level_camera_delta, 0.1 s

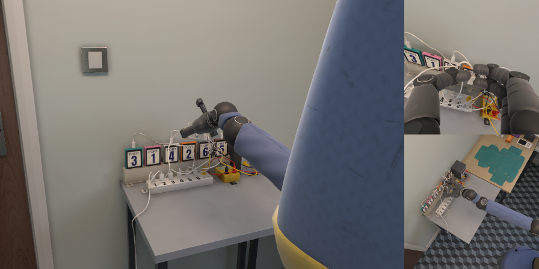R -13 382 1214, -35 45 82, 83 -25 49, 2, tips 0 -13 157, 15 11 158, -15 14 160. Base. Camera 602, 1 31 95, 100 -4 0

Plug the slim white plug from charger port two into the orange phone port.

R492499538506499508498t500507496i500496498m500492496 B500500500
